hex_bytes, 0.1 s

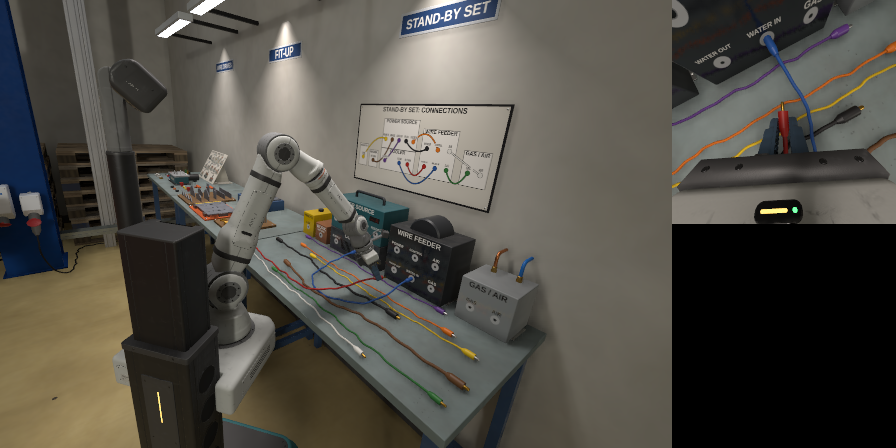R 192 528 1025, 46 88 11, 26 -2 -97, 14. Base. Camera 616, 2 31 95, 100 -7 0

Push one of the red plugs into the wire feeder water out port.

86876586285F7F3729FFF800800800
